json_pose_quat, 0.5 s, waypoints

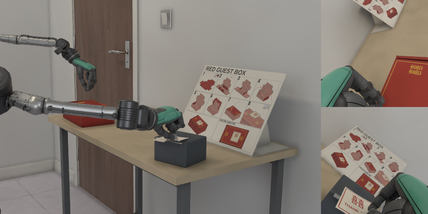R 644 -415 845, 51 31 -80, 69 41 60, 0, tips 14 43 123, 16 52 125, 6 44 69, -10 40 61, -21 39 55. L 534 333 889, 4 -7 -100, -88 47 -7, 0, tips 15 -41 124, 24 -50 126, 6 -50 125, -10 -41 62, -22 -40 56. Base. Camera 216 -1512 1146, 33 93 -18, 94 -34 1
{"right": {"position": [0.644, -0.415, 0.845], "rotation": [0.154, 0.466, 0.826, 0.276], "gripper": 0.000, "thumb": [0.014, 0.043, 0.123], "index": [0.016, 0.052, 0.125], "middle": [0.006, 0.044, 0.069], "ring": [-0.010, 0.040, 0.061], "little": [-0.021, 0.039, 0.055]}, "left": {"position": [0.534, 0.333, 0.889], "rotation": [0.002, -0.511, 0.859, -0.040], "gripper": 0.000, "thumb": [0.015, -0.041, 0.124], "index": [0.024, -0.050, 0.126], "middle": [0.006, -0.050, 0.125], "ring": [-0.010, -0.041, 0.062], "little": [-0.022, -0.040, 0.056]}, "base": [0.000, 0.000, 0.000]}

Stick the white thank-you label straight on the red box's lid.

{"right": {"position": [0.656, -0.400, 0.859], "rotation": [0.061, 0.488, 0.864, 0.110], "gripper": 0.001, "thumb": [0.018, 0.058, 0.118], "index": [0.019, 0.036, 0.118], "middle": [0.007, 0.044, 0.063], "ring": [-0.010, 0.040, 0.057], "little": [-0.021, 0.040, 0.052]}, "left": {"thumb": [0.015, -0.044, 0.124], "index": [0.023, -0.048, 0.125], "middle": [0.006, -0.049, 0.124], "little": [-0.020, -0.040, 0.056]}}
